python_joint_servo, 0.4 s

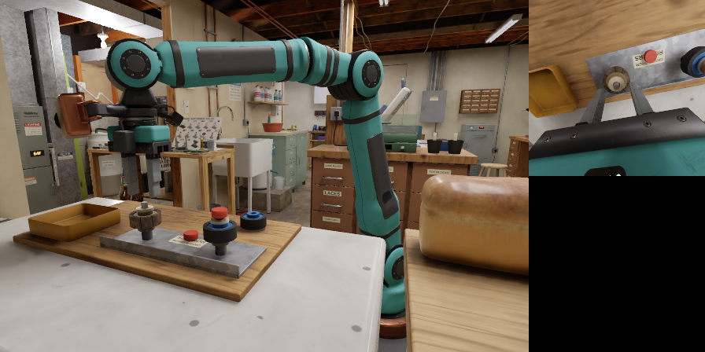R joints 57 12 85 0 83 -36, 451 -605 68, 0 0 -100, 36 93 0, 44. Camera 1001 -348 206, -98 -4 -19, -4 100 -1
arm.servo_j([0.999, 0.207, 1.477, 0.001, 1.456, -0.626])
arm.gripper.move(0.044)

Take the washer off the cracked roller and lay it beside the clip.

arm.servo_j([0.999, 0.210, 1.514, 0.001, 1.417, -0.627])
